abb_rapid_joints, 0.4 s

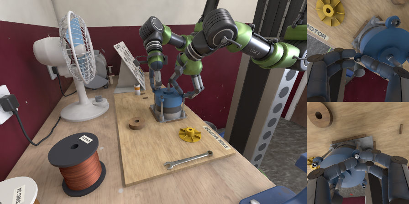R joints -22 17 90 35 -84 125, 541 39 107, 0 3 -100, -16 -99 -3, 0, tips 0 -11 128, 12 11 131, -12 -1 126. L joints -1 -5 116 37 -84 129, 468 135 107, 4 -8 -100, 53 -84 9, 10, tips 0 14 129, 12 -12 130, -12 -12 130. Torso joints 749. Base. Camera 721 562 322, -27 -86 -44, -95 32 -3
T_ROB_R: MoveAbsJ [-22.2,16.9,90.4,35.0,-83.6,125.0], vmax, fine, tool0;
T_ROB_R: g_MoveTo 0.0;
T_ROB_R: Set_thumb [0.0,-10.6,127.6];
T_ROB_R: Set_index [11.5,11.2,130.9];
T_ROB_R: Set_middle [-11.5,-0.6,126.3];
T_ROB_L: MoveAbsJ [-1.4,-4.6,116.0,36.8,-84.0,128.8], vmax, fine, tool0;
T_ROB_L: g_MoveTo 9.7;
T_ROB_L: Set_thumb [0.0,14.5,128.8];
T_ROB_L: Set_index [11.5,-12.2,130.2];
T_ROB_L: Set_middle [-11.5,-12.4,130.0];
Set_torso [748.6];
Set_base [0.0,0.0,0.0];

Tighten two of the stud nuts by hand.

T_ROB_R: MoveAbsJ [-20.2,23.6,80.4,44.1,-102.2,97.4], vmax, fine, tool0;
T_ROB_R: Set_thumb [0.0,-7.6,130.0];
T_ROB_R: Set_index [11.5,6.2,130.9];
T_ROB_R: Set_middle [-11.5,4.4,130.3];
T_ROB_L: MoveAbsJ [-9.1,-10.8,121.7,11.0,-65.7,165.9], vmax, fine, tool0;
T_ROB_L: g_MoveTo 16.7;
T_ROB_L: Set_thumb [0.0,18.5,129.8];
T_ROB_L: Set_index [11.5,-14.9,130.2];
T_ROB_L: Set_middle [-11.5,-15.6,130.6];
